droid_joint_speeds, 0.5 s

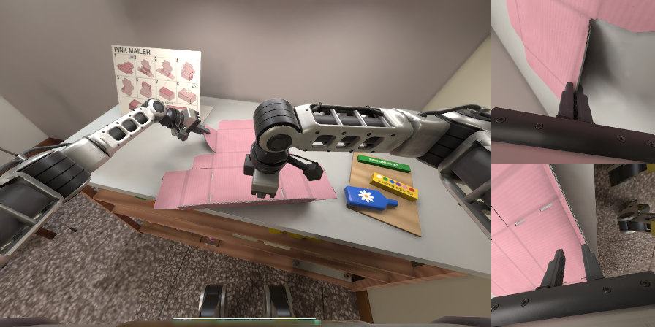R joints 78 25 -84 121 73 -96 13, 346 -42 107, 13 1 -99, -98 16 -13, 28. L joints 61 28 -60 51 95 -52 16, 655 161 43, 41 -58 -70, -5 75 -66, 2. Torso joints 388. Base. Head 0 49. Camera 117 0 459, 66 0 -75, 0 -100 0

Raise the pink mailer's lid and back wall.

[-0.18, 0.01, 0.04, -0.02, -0.48, -0.01, 1.54, 0.50, 0.00, 0.01, 0.00, 0.01, 0.00, 0.00, 0.01, 1.00, -0.003, 0.000, 0.000, 0.000, 0.00, 0.00]
